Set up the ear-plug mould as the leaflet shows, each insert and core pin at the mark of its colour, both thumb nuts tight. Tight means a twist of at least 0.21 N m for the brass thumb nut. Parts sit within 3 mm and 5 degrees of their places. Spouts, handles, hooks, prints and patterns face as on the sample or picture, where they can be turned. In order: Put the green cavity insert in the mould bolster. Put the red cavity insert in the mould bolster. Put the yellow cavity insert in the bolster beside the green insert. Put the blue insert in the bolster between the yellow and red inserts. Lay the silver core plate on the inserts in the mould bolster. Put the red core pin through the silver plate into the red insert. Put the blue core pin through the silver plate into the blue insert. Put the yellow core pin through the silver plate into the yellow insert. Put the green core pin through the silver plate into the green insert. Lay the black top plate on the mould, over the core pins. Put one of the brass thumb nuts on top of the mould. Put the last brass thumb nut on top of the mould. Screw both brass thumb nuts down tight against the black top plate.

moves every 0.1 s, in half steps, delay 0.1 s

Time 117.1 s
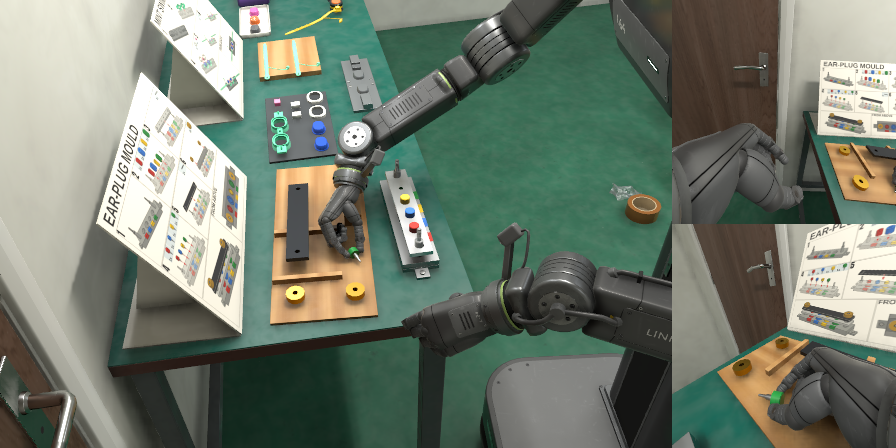C541 R493697456534567434411500455006t512525604i513550605m505537560r492534553l482533548e563635515 L518663388471573561590500543018t512482604i513439606m505464562r491467555l482467550e621630341

R503452500500500503500t502515495m500500497r500500498l500500498
R504436501r500500498
R509432508509498505500m500500497r500500498l500500498
R516440518520498514500
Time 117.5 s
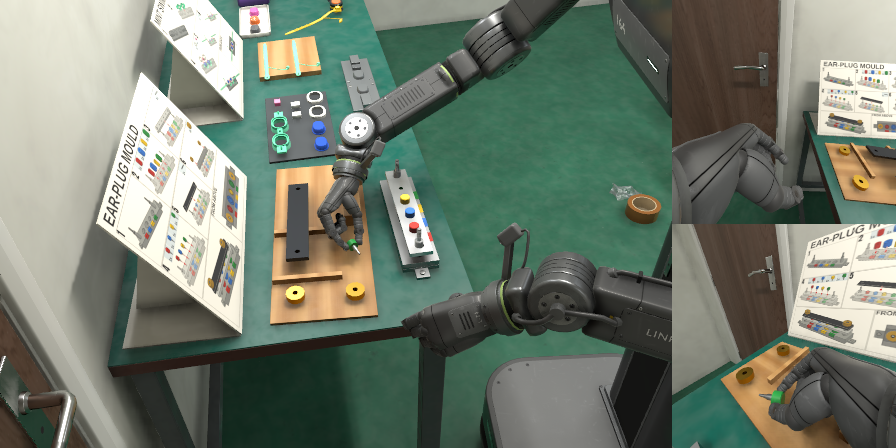C541 R494689456533568434411500455005t512526604i513551605m505537557r492534551l482533546e565634522 L518663388471573561591500543018t512482604i513439606m505464562r491467555l482467550e621630341

R525450526530496521500i503485495m500500498r500500498l500501498
R529458531534494525500t502514496m500500498
R532464531536494526500
R532472531539492526500m500501498r500501499l500501499
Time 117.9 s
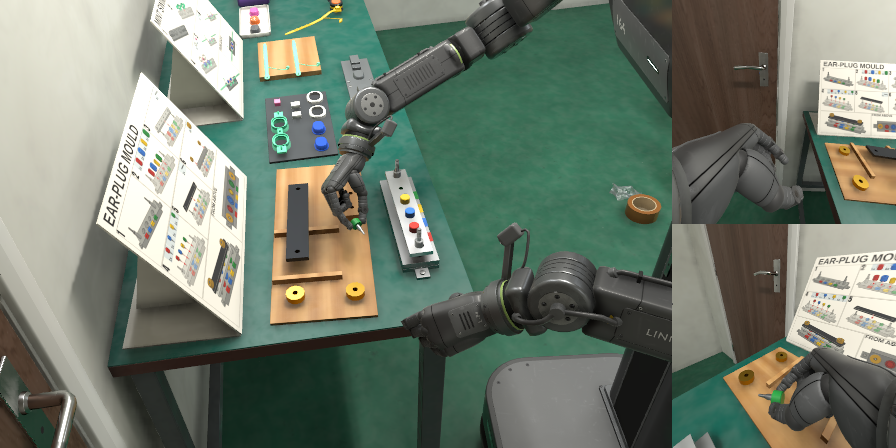C541 R497681461525582448412498453005t512526604i514551606m505537554r492534549l482534544e568629535 L518663388471573561591500543018t512482604i513439606m505464562r491467555l482467550e621630341

R530480532539492526500
R530486532539494526500
R529490531539494526500
R532494531539494526500t503515495r499501499
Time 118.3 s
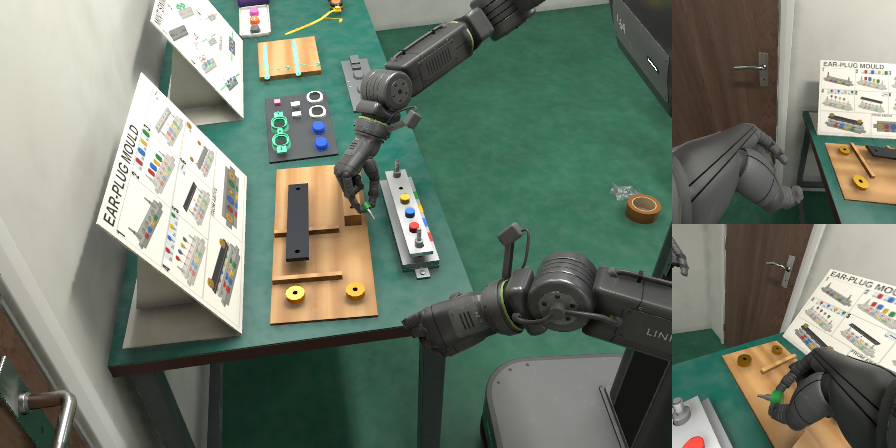C541 R501678467513594469414495449006t512526604i515551606m505538553r492534548l482535543e571626542 L518663388471573561591500543018t512482604i513439606m505464562r491466555l482467550e621630341

R530496532539494526500
R532498531539494526500
R530500532539494526500
R532500531539492526500
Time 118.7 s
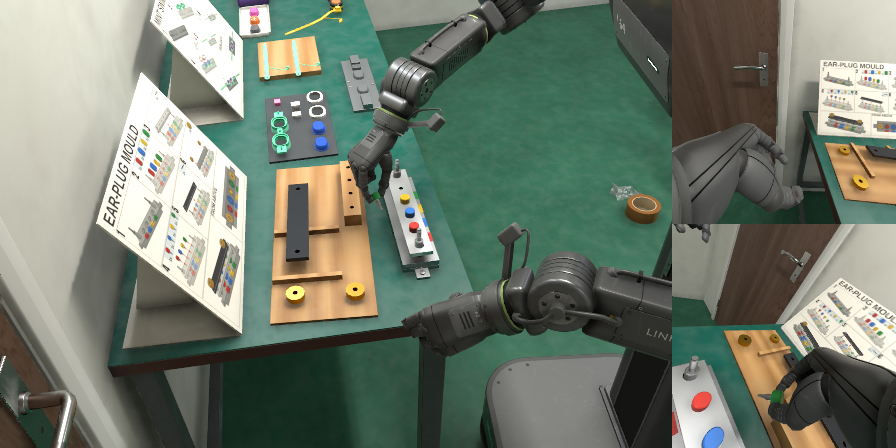C541 R506678473499600492417495445006t513526604i515551606m505538553r491535547l482535543e576626545 L518663388471573561591500543018t512482604i513439606m505464562r491466555l482467550e621630341

R530500532539494526500
R530500532540494528500
R529500531540494528500
R530500529540494528500
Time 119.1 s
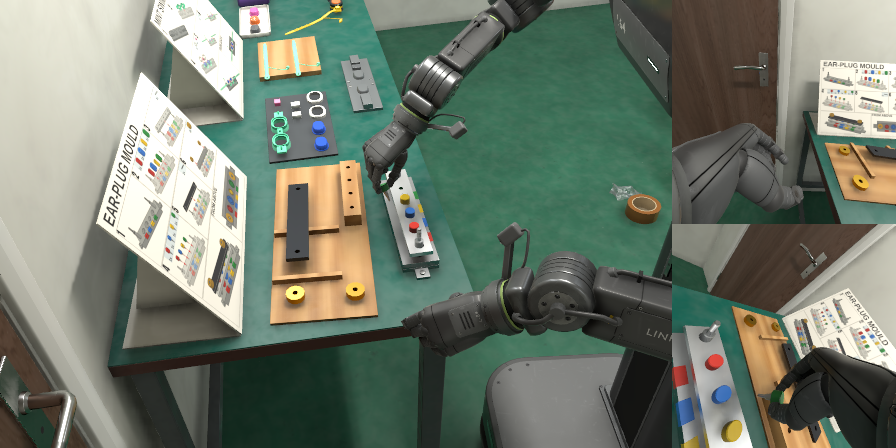C541 R510678479483598514420495440006t513526604i515551606m505538553r491535547l482535543e581627547 L518663388471573561590500543018t512482604i513439606m505464562r491467555l482467550e621630341

R532502531540494525500
R530500532540494525500
R530502532539494526500
R530502532539494526500t504515495i501485494r500501499e524502507
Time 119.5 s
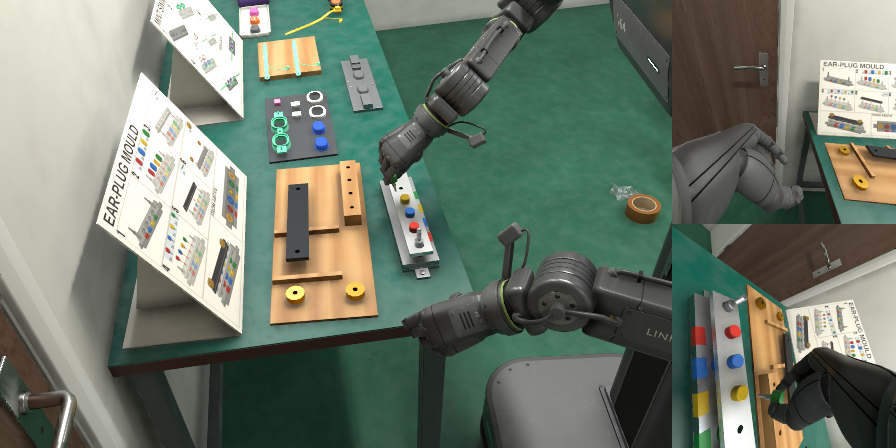C541 R515678485468588535423497437006t513526604i515551606m505538553r491535547l482535543e586628548 L518663388471573561590500543018t512482604i513439606m505464562r491467555l482467550e621630341

R526510528533494523500
R520522519526496516500
R513526512516498510500
Rt500515495i502486495
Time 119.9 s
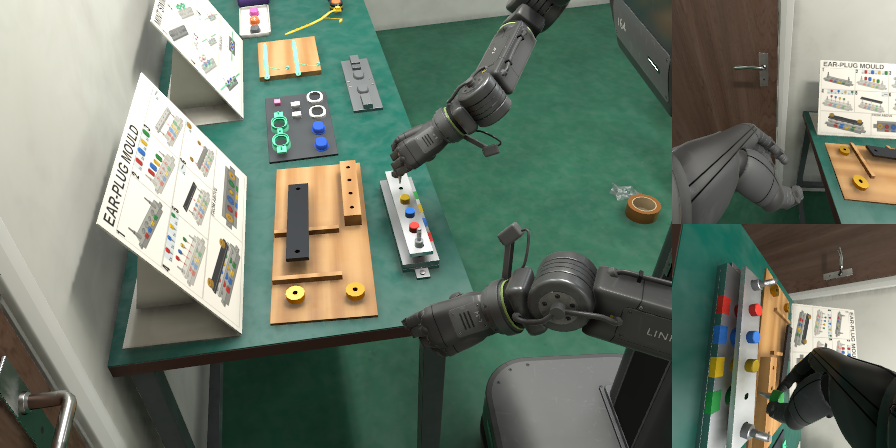C541 R518680489457576549425500434006t516526604i513550605m505538553r491536547l482535543e589629548 L518663388471573561590500543018t512482604i513439606m505464562r491467555l482467550e621630341

hold
hold
R503500500
hold
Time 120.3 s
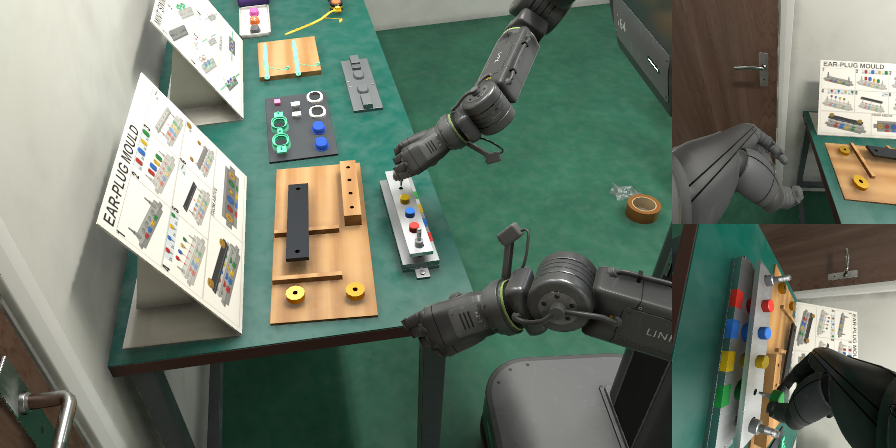C541 R519682490456574551425500434006t515526604i513551605m506538553r491536547l482535543e590629548 L518663388471573561590500543018t512482604i513439606m505464562r491467555l482467550e621630341

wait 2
R500500500
R497504500
R497506500t499515495
R499508501
R500508500
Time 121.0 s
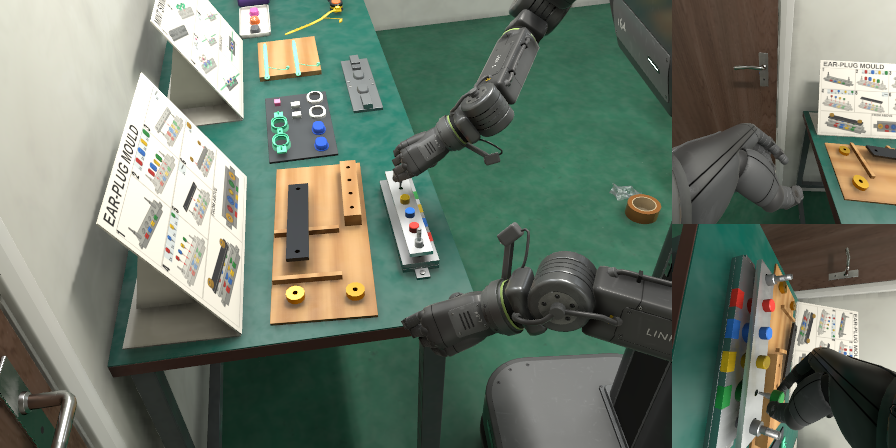C541 R518683490456574551425501434006t514526604i513551606m506538553r491536547l482535543e589630547 L518663388471573561590500543018t512482604i513439606m505464562r491467555l482467550e621630341

R503508500
R503506500
hold
hold
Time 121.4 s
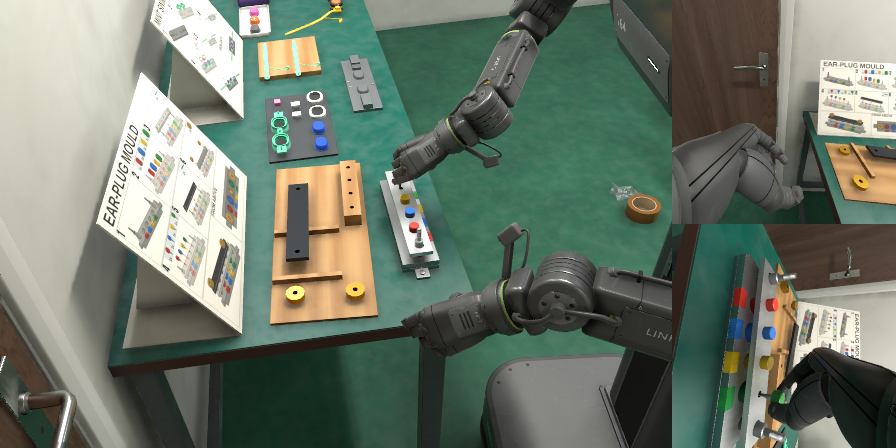C541 R518684490456574551425500434006t513526604i513551606m506538553r491536547l482535543e590630547 L518663388471573561590500543018t512482604i513439606m505464562r491467555l482467550e621630341

hold
R503504500
R501508499
R501514499
R501516499
